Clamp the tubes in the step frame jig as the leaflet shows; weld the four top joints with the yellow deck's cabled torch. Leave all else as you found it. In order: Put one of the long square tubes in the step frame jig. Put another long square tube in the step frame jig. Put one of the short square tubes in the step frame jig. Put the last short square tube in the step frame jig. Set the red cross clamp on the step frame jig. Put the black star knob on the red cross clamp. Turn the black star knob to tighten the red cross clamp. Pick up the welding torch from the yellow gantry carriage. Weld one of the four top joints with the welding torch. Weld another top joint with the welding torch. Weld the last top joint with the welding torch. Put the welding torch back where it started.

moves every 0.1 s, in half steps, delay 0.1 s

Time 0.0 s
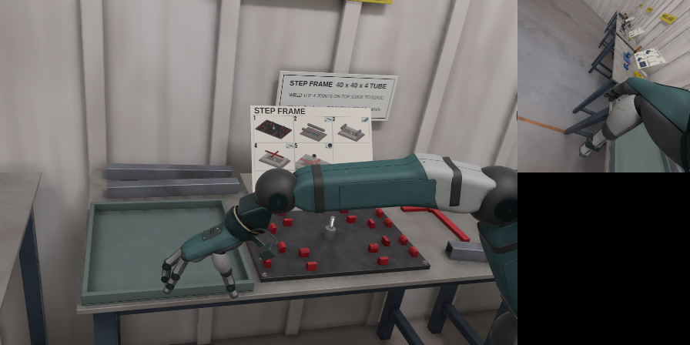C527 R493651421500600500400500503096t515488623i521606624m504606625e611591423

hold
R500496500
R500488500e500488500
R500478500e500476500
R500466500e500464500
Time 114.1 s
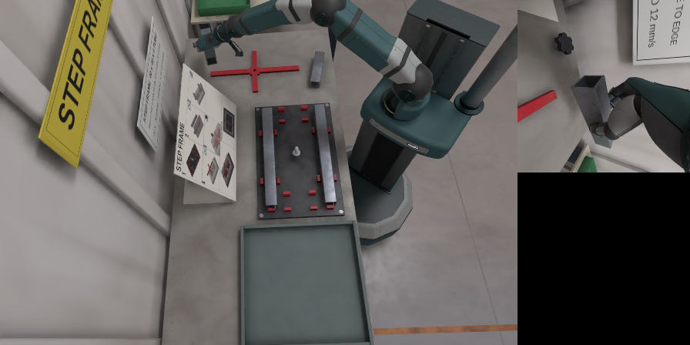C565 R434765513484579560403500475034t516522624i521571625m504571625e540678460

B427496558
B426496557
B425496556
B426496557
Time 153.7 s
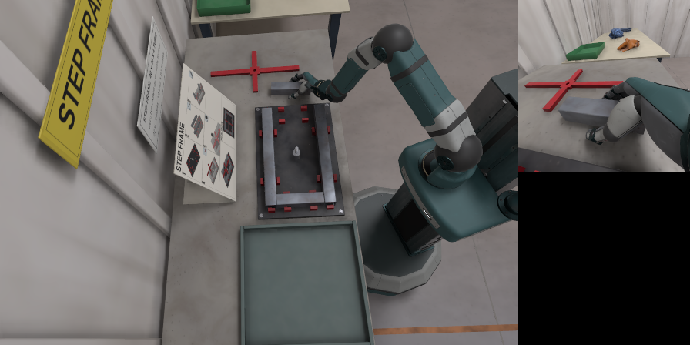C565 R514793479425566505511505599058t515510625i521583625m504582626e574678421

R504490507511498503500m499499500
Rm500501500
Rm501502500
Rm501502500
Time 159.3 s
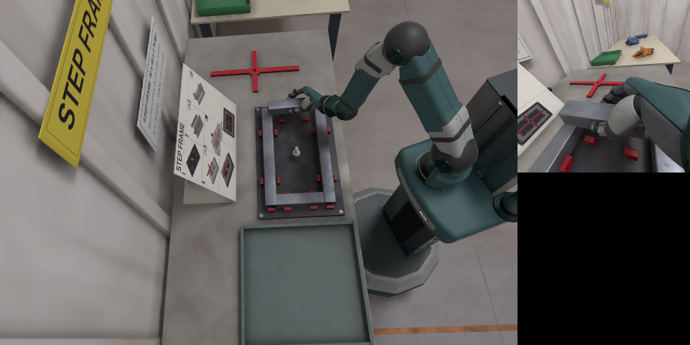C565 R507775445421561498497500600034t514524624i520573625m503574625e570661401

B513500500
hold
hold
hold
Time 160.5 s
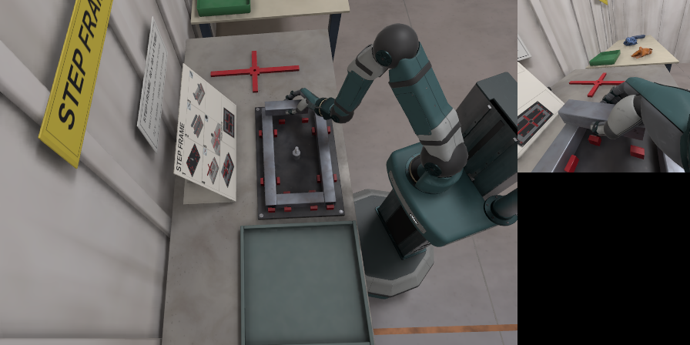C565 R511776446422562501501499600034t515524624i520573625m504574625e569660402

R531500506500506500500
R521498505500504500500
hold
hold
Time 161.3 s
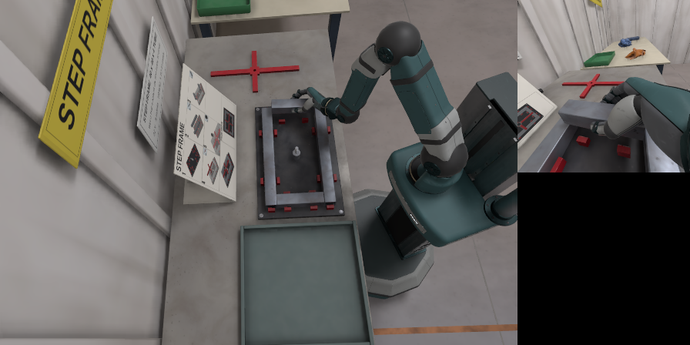C565 R515778447422562504503498600034t515524624i520573625m504574625e569662404

R501508499501500501500
R506502497501500501500
R507498499
R508496500
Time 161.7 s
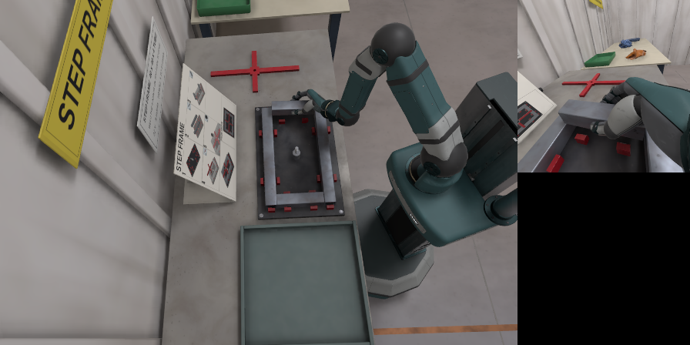C565 R515779447421562504503497600034t515524624i520573625m504574625e568663405

R508496500501500499500
R507496499
R506498497
R504502499t503528490m500490496
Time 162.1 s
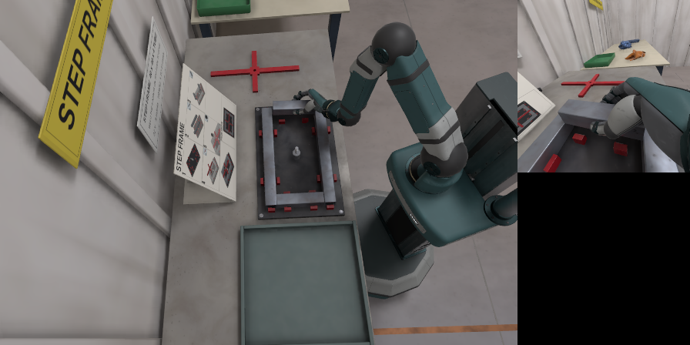C565 R516779447422562505503496600034t516524624i520573625m504574625e568663405

R504504499
R504506499
R504506499499500499500
R504506499
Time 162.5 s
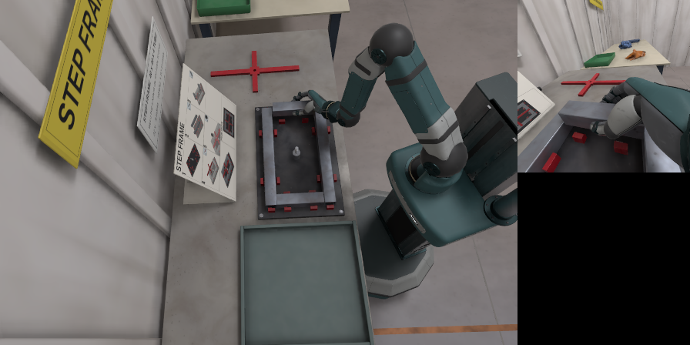C565 R516781447422562505503496600034t516524624i520573625m503574625e567664406

R503504500497500497500
R503502500
hold
hold
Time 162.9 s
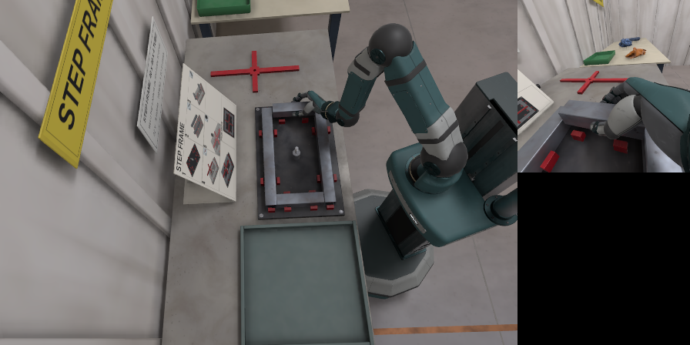C565 R516782447423564504503497600034t515524624i520573625m503574625e567665406

R504500499
R501504499
R501510499
R501512499
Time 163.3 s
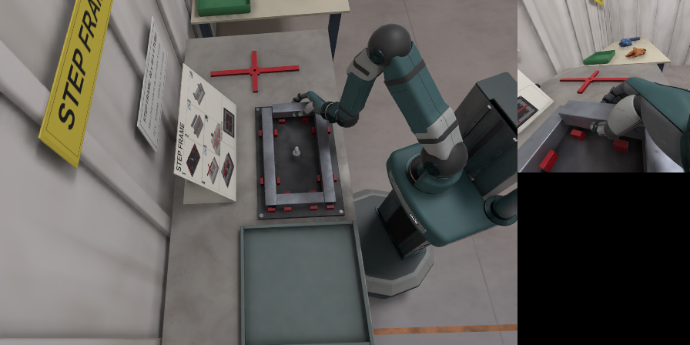C565 R516784447423564504503498600034t515524624i520573625m503574625e566666407

R501514499
R501514499
R501512499
R501510499
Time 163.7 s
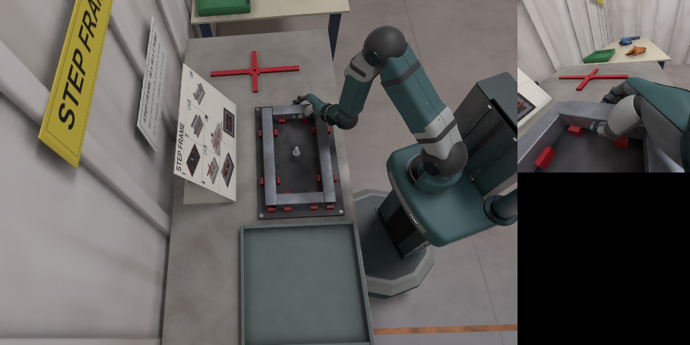C565 R515788447423564504503498600034t515524624i520573625m503574624e564669409

R501510499
R501508499
R501504499
Rt502527491i500481495
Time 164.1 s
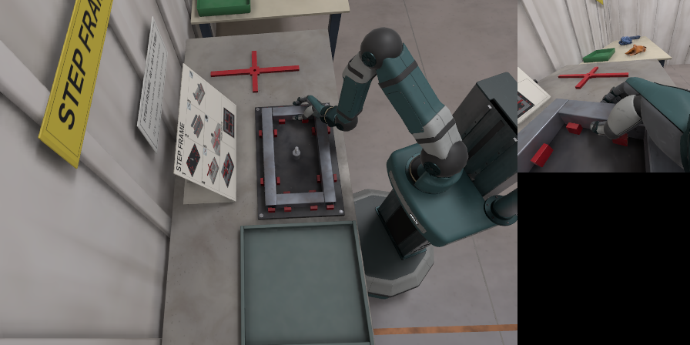C565 R516789447423563504503498600034t516525624i520574625m503574624e563671410

hold
hold
R500500500500500500500
hold
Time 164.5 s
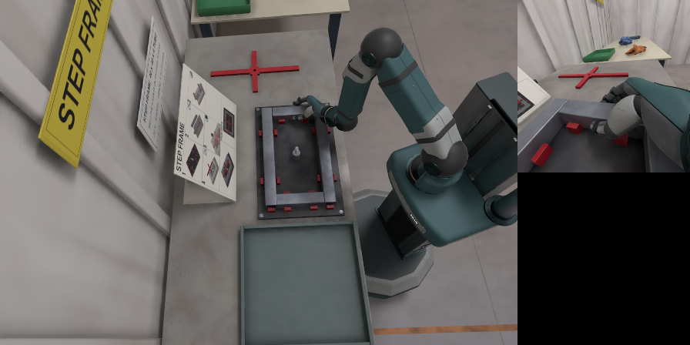C565 R515789447423563504503498600034t516525624i520574625m503574624e563671410

hold
R497500500
hold
hold
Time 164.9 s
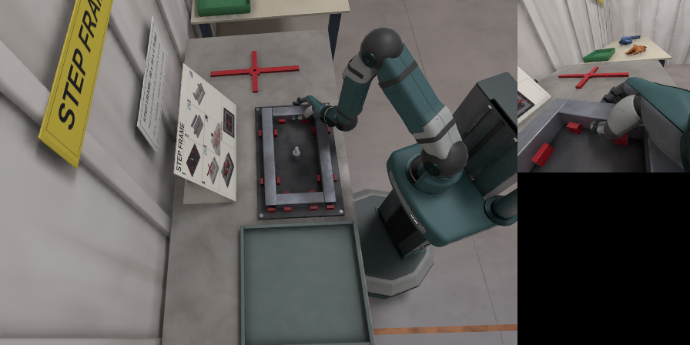C565 R515789447423563503503498600034t516525624i520573625m503574624e563671410

hold
Rt500514497i500490498m501495499
R500496500t500501500i500499500m500499500
R500478500t500498500i500502500m500502500
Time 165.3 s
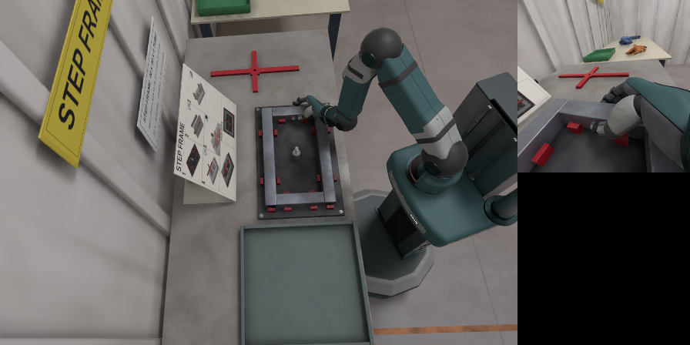C565 R515789447423563503503498600036t515524624i520574625m503575625e563671410

R500456500t500497500i500504500m500504500
R501434499t501489500i500509500m500509500
R499420501t500489500i500506500
R493414510503496494500t500493500i501502500m501501500
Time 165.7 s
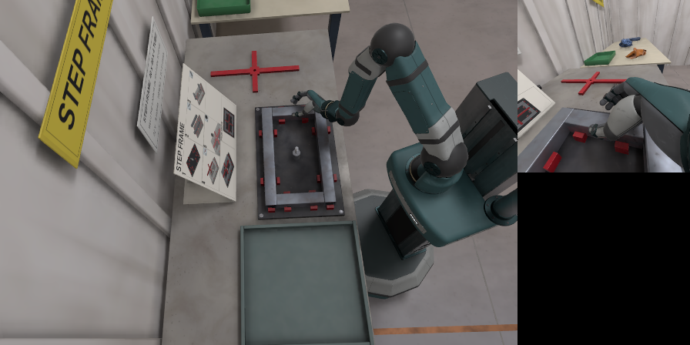C565 R515774447423564503502497600055t515513624i520582625m503583625e570660403

R484418521506492486500
R474438536510488479500
R466460549513484473500
R462480556513482471500
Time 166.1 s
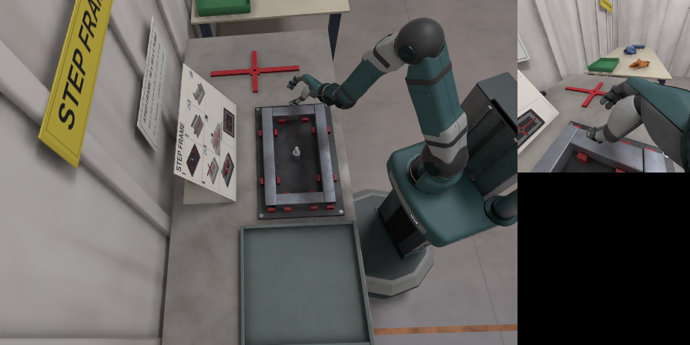C565 R510764454432573502494491599054t515512624i521581625m504581625e578652395

R463490557513482471500t500501500
R465496556513482471500
R463498554513480471500
R463500554513480471500
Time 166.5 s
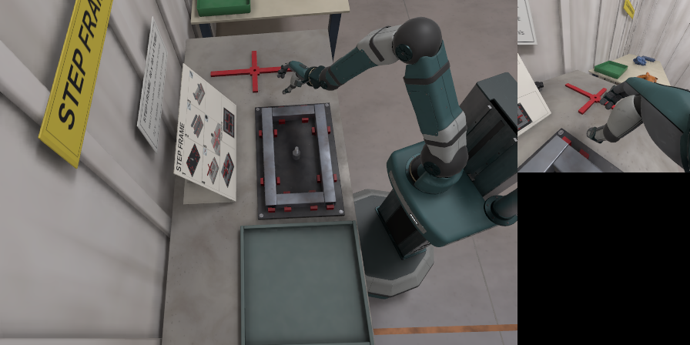C565 R503763465449586502477485596053t515513624i521581625m504581625e576654398

R463500554513478473500
R465500553513478473500
R465498553513478473500
R465500553511478473500
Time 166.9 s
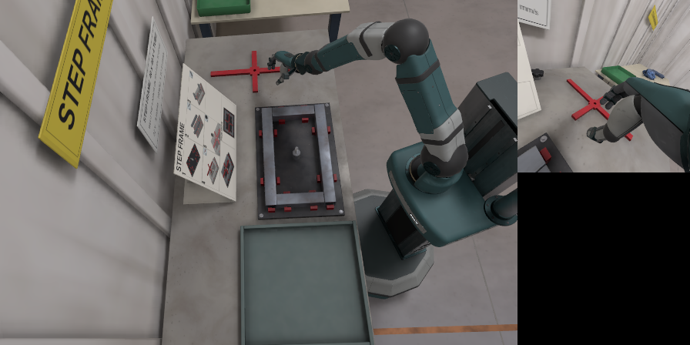C565 R496763476466594503459482589053t515513624i521581625m504581625e572659403

R465500553511476473500
R463500554512476475500
R465500553512476475500
R463502552510474476500
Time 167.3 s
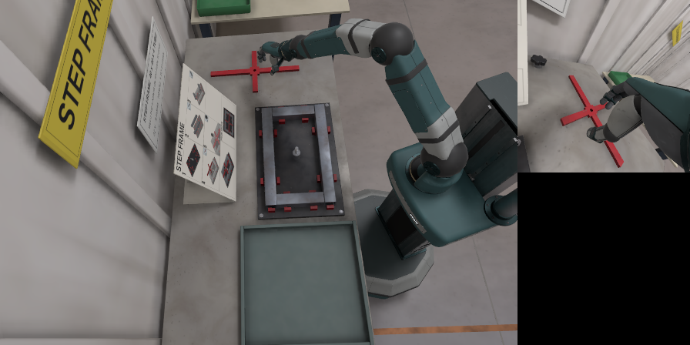C565 R488764489487599507439486578053t515513624i521581625m504581625e566668409

R463502552510474476500
R463502552510474476500
R463500552510474476500
R465500550509474478500
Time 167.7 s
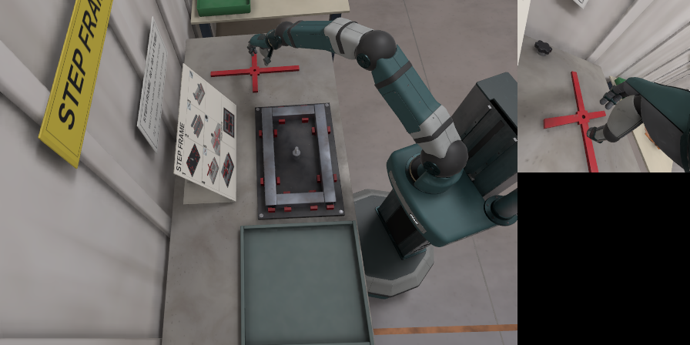C565 R481764500503599513423494564053t515513624i521581625m504581625e561680416

R466502546509476480500
R472502538507480485500
R481500526506486489500
R491498514503492494500
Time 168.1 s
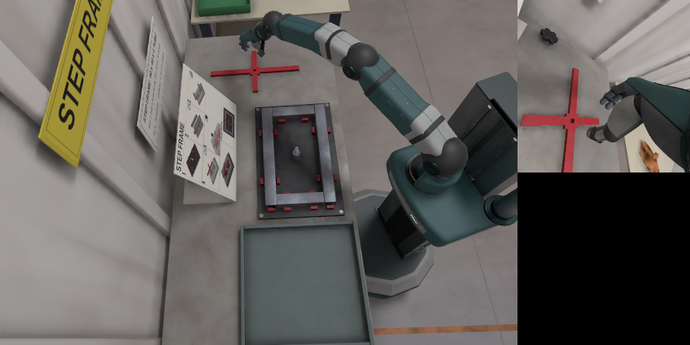C565 R477765507511598517416500554053t515513624i521581625m504581625e556696421

hold
hold
R500500500501500501500
hold
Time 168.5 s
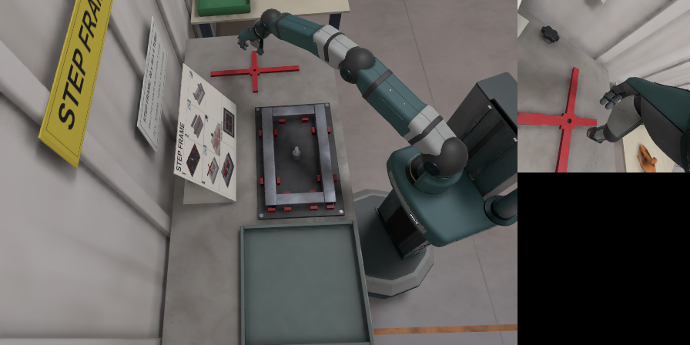C565 R476765507512598518415500553053t515513624i521581625m504581625e555698421

hold
hold
Rt500497501i499504501m500496499
Rt500490501i498512501m500483489
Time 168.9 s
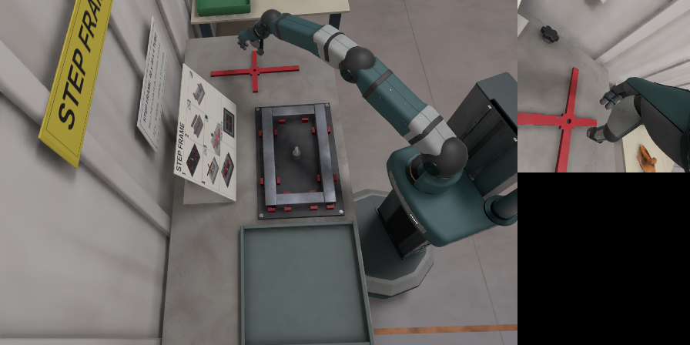C565 R476765507511598518415500553054t515512625i521582626m504580625e555697421

Rt500482500i496517500m501469472
Rt500480498i495516498m502471459
Rt500485497i496512497m502483468
Rt500492498i498507498
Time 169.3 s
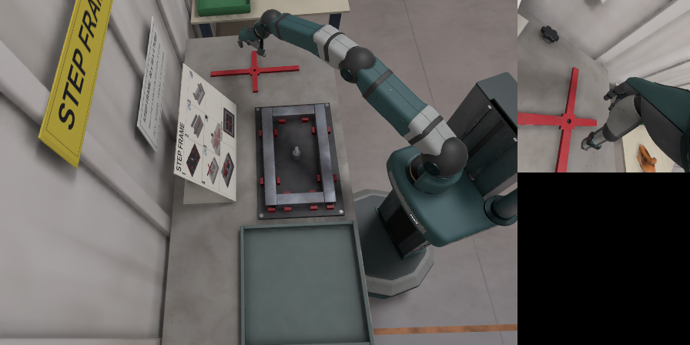C565 R476765507511598518415500553068t515491624i516602624m506545584e556697421

Rm500498493
Rm500499494
hold
Rm500500498
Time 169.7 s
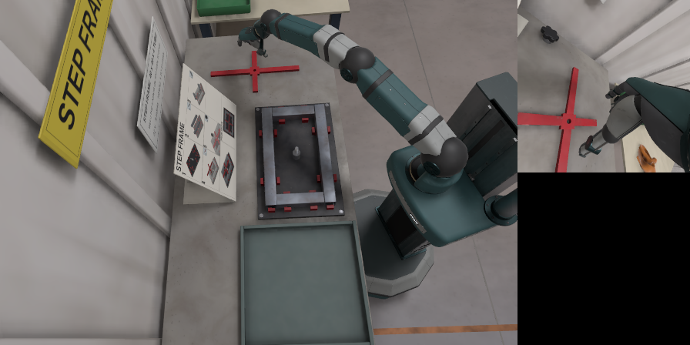C565 R476765507511598518415500553072t515488623i515606624m506543575e556697421

hold
hold
hold
hold
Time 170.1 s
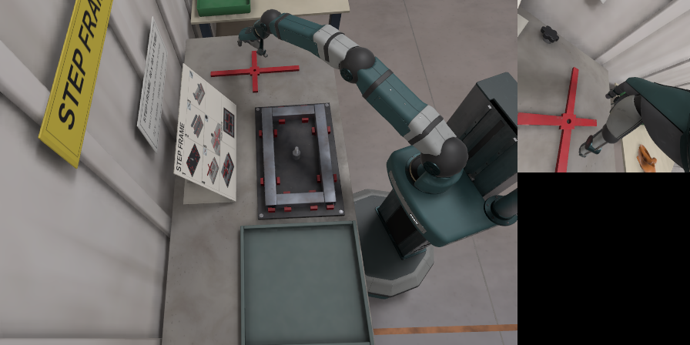C565 R476765507511598518415500553072t515488623i515606624m506543575e556697421

hold
hold
hold
hold
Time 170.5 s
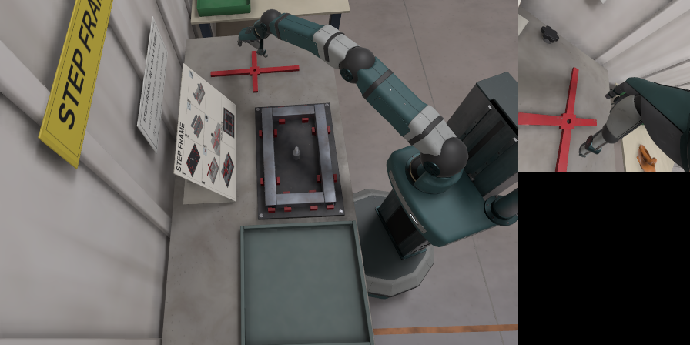C565 R476765507511598518415500553072t515488623i515606624m506543575e556697421

hold
hold
hold
hold
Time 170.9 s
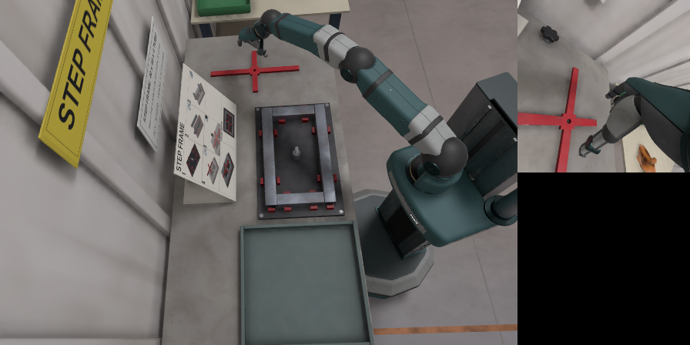C565 R476765507511598518415500553072t515488623i515606624m506543575e556697421

hold
hold
hold
hold
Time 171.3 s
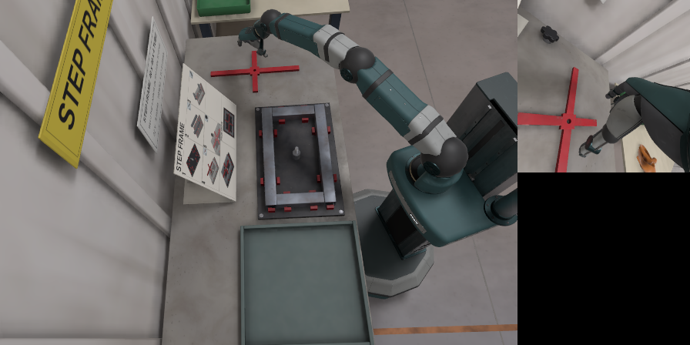C565 R476765507511598518415500553072t515488623i515606624m506543575e556697421

hold
hold
hold
hold
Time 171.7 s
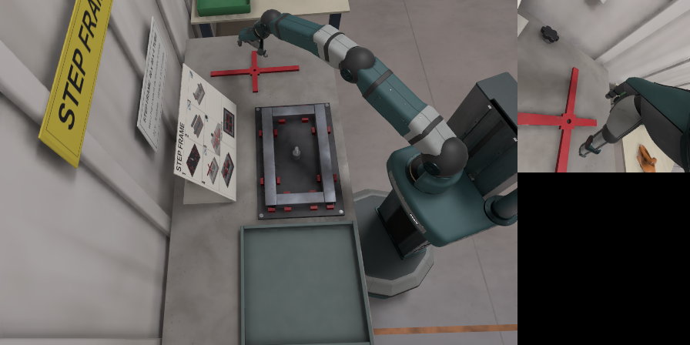C565 R476765507511598518415500553072t515488623i515606624m506543575e556697421

hold
hold
hold
hold
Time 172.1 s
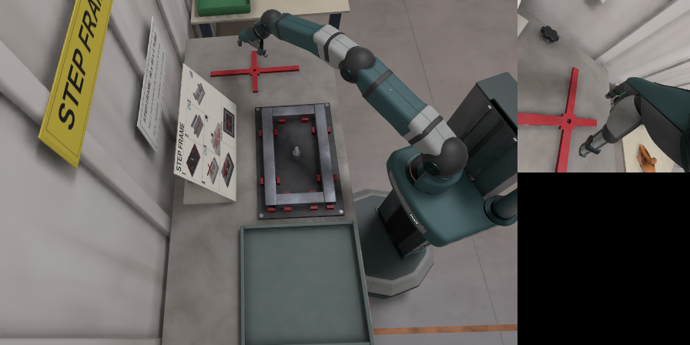C565 R476765507511598518415500553072t515488623i515606624m506543575e556697421

hold
hold
hold
hold
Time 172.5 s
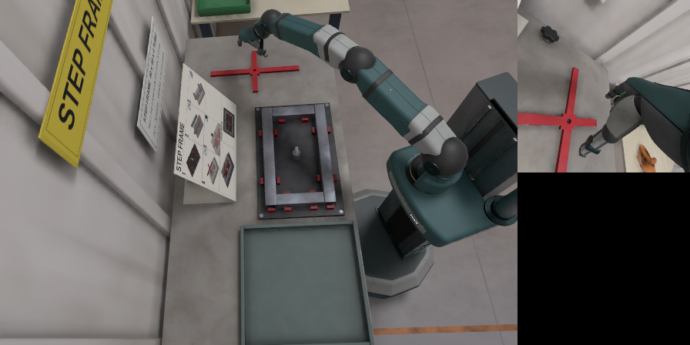C565 R476765507511598518415500553072t515488623i515606624m506543575e556697421

hold
hold
hold
hold
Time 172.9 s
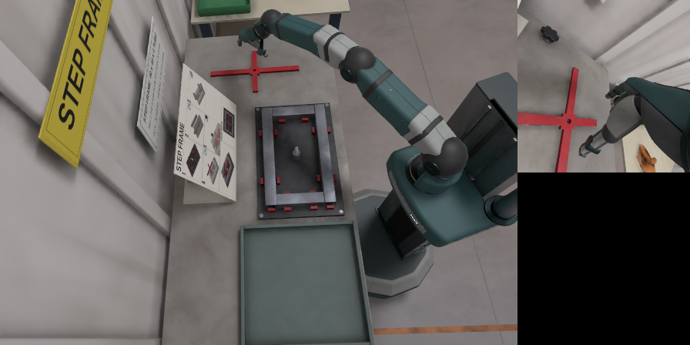C565 R476765507511598518415500553072t515488623i515606624m506543575e556697421

R499520501t500510502i500490502
R499542501t500517502i500482502
R498568504t500516501i500484501
R498584504t500511500i500490500
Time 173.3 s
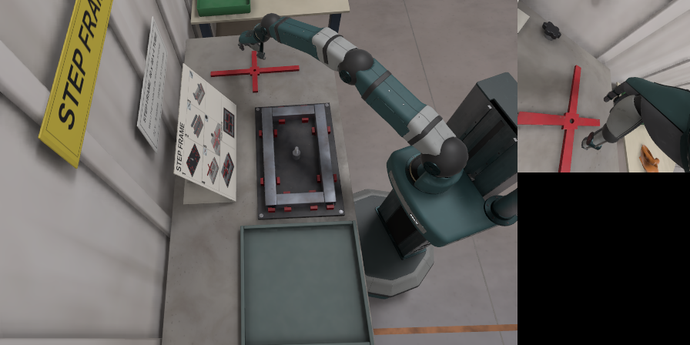C565 R476775508511598518415500553046t515504625i515588625m506543575e555702422

R498588504t500504500
R500584503t500503500i500497500
R500566500t500507500i500493500m500500498
R500550500t500502500i500498500m500500499
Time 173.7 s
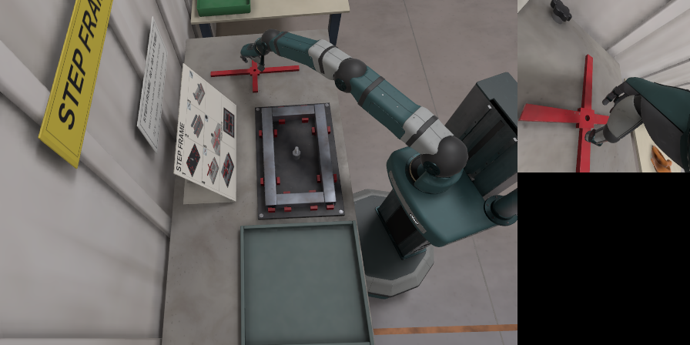C565 R476790508511598518415500553037t515511625i515582625m506543574e553713424

R500538500t500499500i500502500
R500536500m500500501
R500522500
hold
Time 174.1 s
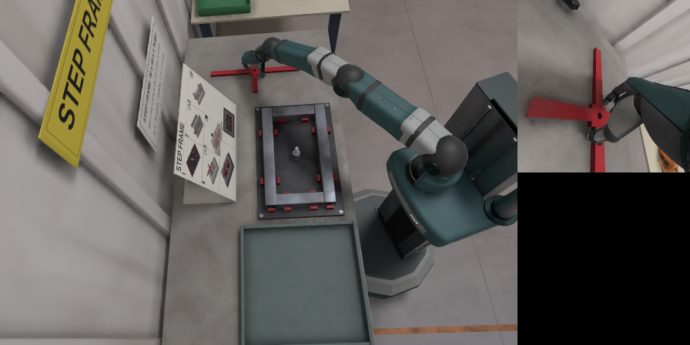C565 R476796508511598519415500553041t515509625i515585625m506543574e553718424

hold
hold
Rt500505500i500495500
R501506499
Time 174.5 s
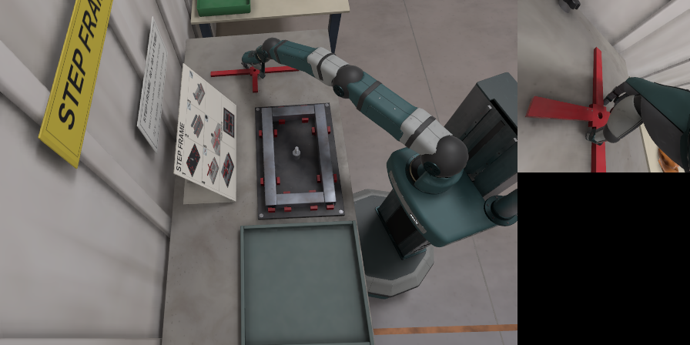C565 R476796508511598518415500553040t515509625i515585625m506543574e553718424

hold
Ri500495500
Rt501504500i500495500
Rt501499500i500495500
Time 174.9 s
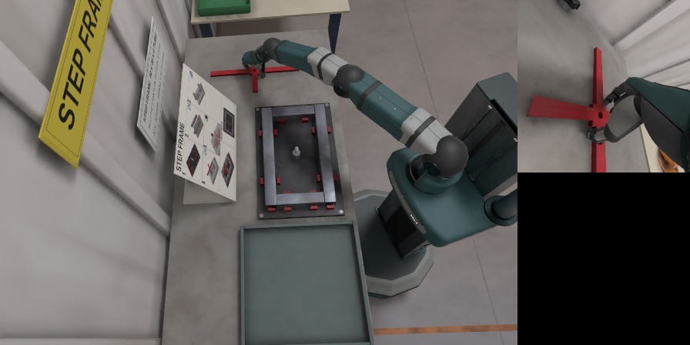C565 R476795508511598519415500553035t514511625i515580625m506543574e553718424

Ri501495500
Rt501505500i501495500
Rt502517498i502484497m500500497
Rt502529495i503473494
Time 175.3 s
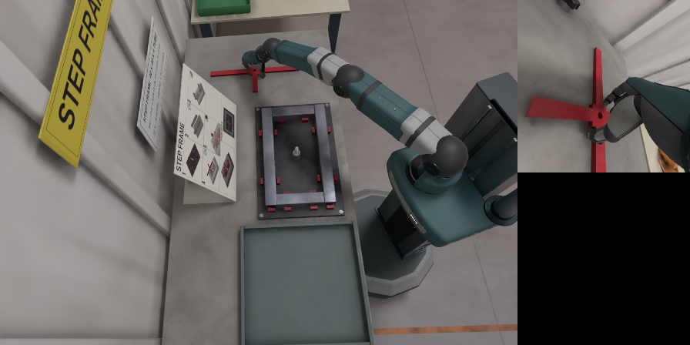C565 R476795508511598519415500553031t515515624i515577625m506543574e553718424

Rt502528494i503471492m500500497
Rt502530493i503469491m500500497
Rm500500497
Rm500500497
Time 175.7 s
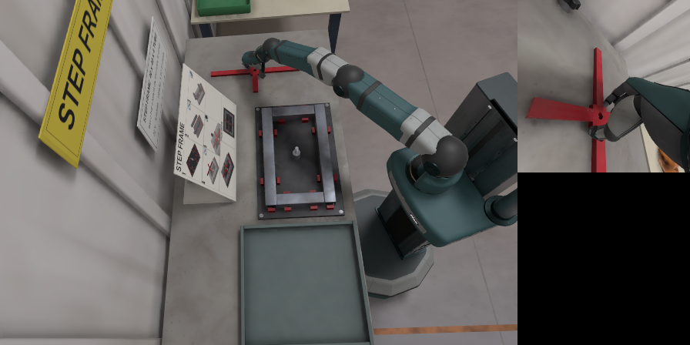C565 R476796508511598518415500553028t514517624i514575625m506543569e553718424

Rm500500497
R501504499
R501500499m500500497
R501496501
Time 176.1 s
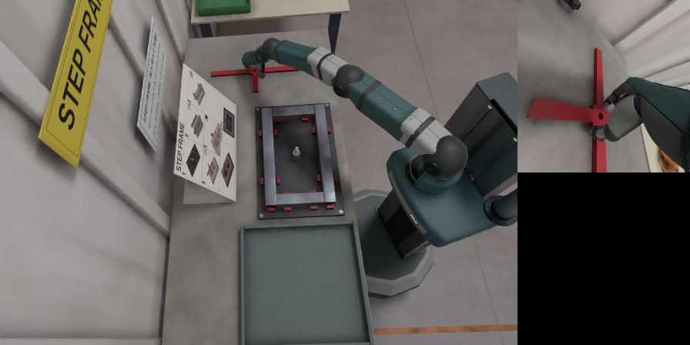C565 R476796508512598518415500553028t514517624i514575625m506543566e553717424

R501492501
R503488500m500501498
R501484501
R501476501
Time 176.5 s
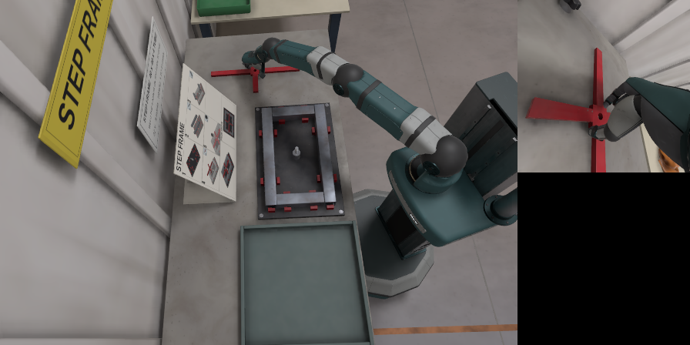C565 R476795508512598518415501553028t515516624i514575625m506544563e553716424

R500470500
R500466500
R500460500
R500462500
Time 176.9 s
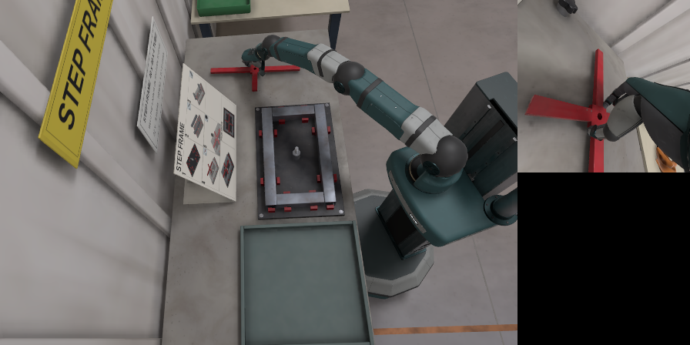C565 R476791508511598518415500553029t516516625i514574625m506544563e553713424

R501466499500500500500
Rt500531492m500501500
hold
hold
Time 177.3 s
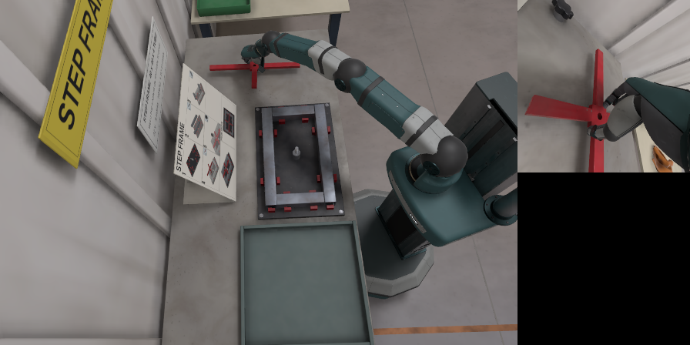C565 R476788508512598518415500553029t516516625i514574625m506545563e554711423

hold
hold
R503488497
Rt499530492
